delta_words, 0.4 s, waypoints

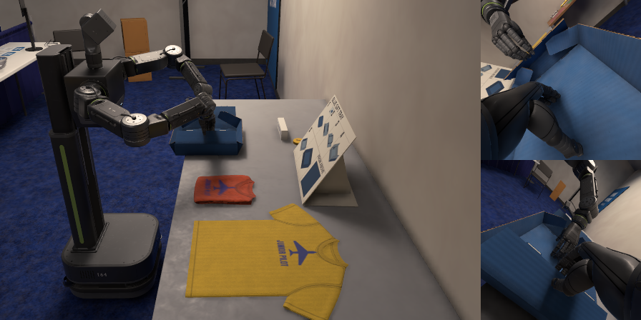R -149 712 1625, 0 99 11, -3 -11 99, 11, tips 12 29 104, 18 53 106, 3 53 105, -11 53 103, -23 48 92. L -164 795 1799, 1 100 -3, -20 3 98, 81, tips 13 8 103, 18 -89 104, 3 -90 105, -10 -90 102, -23 -88 86. Base. Camera 808, 0 46 89, 100 -1 0

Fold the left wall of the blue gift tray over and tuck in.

R right 1 down 12 away 2 tipnear 9 close 1t500499500i500499500m500498499r500497500l500500500 L down 12 away 2 tipaway 2 tipleft 1 close 10t501498501i500500500m499507502r500501500l500500500 B500500500
